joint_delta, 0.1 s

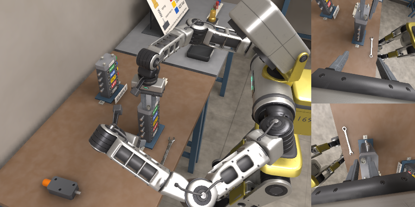R joints 103 -2 -90 65 -78 96 -18, 466 65 1068, 0 0 -100, 100 -8 0, 24. L joints 72 47 -46 72 -69 106 -72, 489 244 1081, -14 -65 -75, -98 22 0, 79. Torso joints 424. Base. Camera 289 853 1856, 14 -71 -69, -98 -19 0

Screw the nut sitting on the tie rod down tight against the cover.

R491500515500485510212501 B500500500
